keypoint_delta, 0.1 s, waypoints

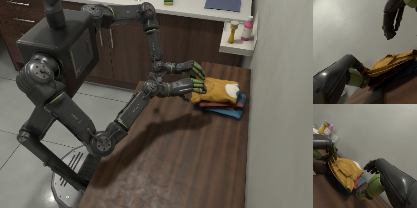R 175 829 923, 63 76 16, 73 -65 19, 70, tips 15 4 124, 21 89 125, 4 89 126, -13 90 121, -27 90 109. L 227 867 1079, 84 47 -27, -45 88 15, 2, tips 15 -36 125, 20 -53 126, 4 -51 127, -12 -47 122, -28 -49 110. Base. Camera 933, 0 70 72, 100 -1 0

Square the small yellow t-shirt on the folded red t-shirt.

R494500521502499491499506480t500500500i500500500m500500500r500500500l499502499 L501500501500498497496506498t502480493i500514494m500506497r500500500l500500500 B500500500
